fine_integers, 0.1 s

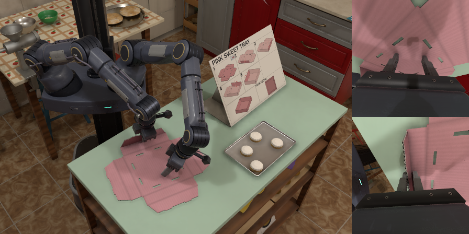R 399 218 34, -28 -11 -95, 89 34 -31, 13. L 542 306 18, -19 -42 -89, 91 -41 0, 60. Base. Camera 1361 259 1064, -72 7 -69, 8 100 1
39879,21820,3411,-16704,-24224,3797,1337,54191,30570,1781,23771,15324,-5725,5985,0,0,0

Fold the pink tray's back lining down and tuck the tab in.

39946,21802,3245,-16744,-24136,3859,3395,53996,30530,980,23784,15369,-5746,6008,3,0,-5
